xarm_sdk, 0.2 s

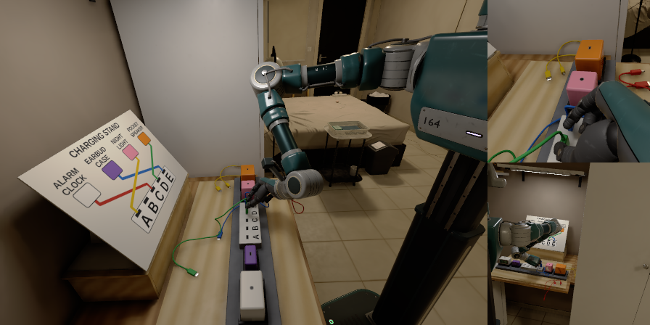R 462 -246 103, 67 -21 -72, -35 -94 -5, 9, tips 15 29 124, 15 63 125, 6 44 74, -10 41 66, -21 39 59. Base. Camera 629 282 556, -25 -84 -49, -95 31 -5
arm.set_servo_cartesian([461.5, -245.5, 102.5, -175.8, -44.2, -23.4])
arm.set_gripper_position(80)
arm.move_thumb(14.9, 29.4, 124.0)
arm.move_index(15.2, 63.3, 125.1)
arm.move_middle(6.2, 43.6, 74.4)
arm.move_ring(-9.6, 40.6, 66.4)
arm.move_little(-21.2, 38.8, 59.2)
base.move(0.0, 0.0, 0.0)

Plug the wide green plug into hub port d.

arm.set_servo_cartesian([461.6, -245.5, 102.3, -175.8, -44.2, -23.3])
arm.set_gripper_position(35)
arm.move_thumb(14.9, 33.4, 124.0)
arm.move_index(15.2, 60.1, 125.4)
arm.move_middle(5.8, 43.5, 73.8)
arm.move_ring(-9.6, 40.6, 66.5)
arm.move_little(-21.0, 38.8, 59.2)
